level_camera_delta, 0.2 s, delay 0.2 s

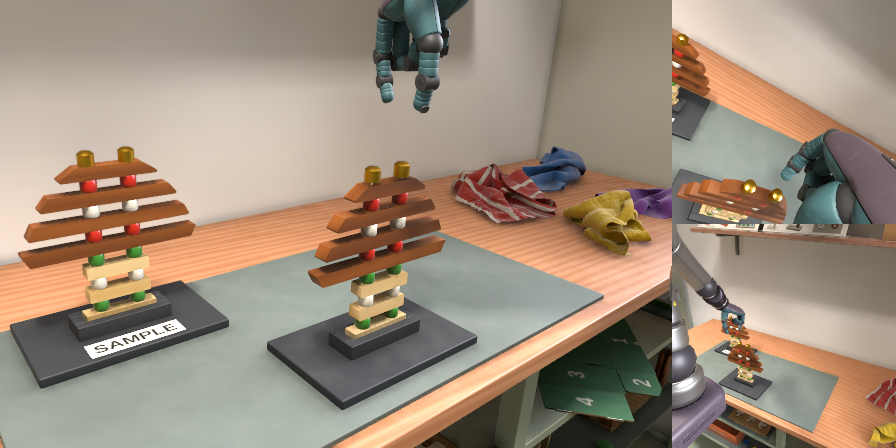R 71 63 583, -1 100 -1, -42 0 91, 32, tips 14 14 124, 15 79 125, 7 44 74, -10 40 66, -21 39 59. Base. Camera 394, 1 33 94, 100 -4 0

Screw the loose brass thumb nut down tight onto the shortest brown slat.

R509486490500500500500t500500500i500500500m500500499r500500500l501500500 B500500500
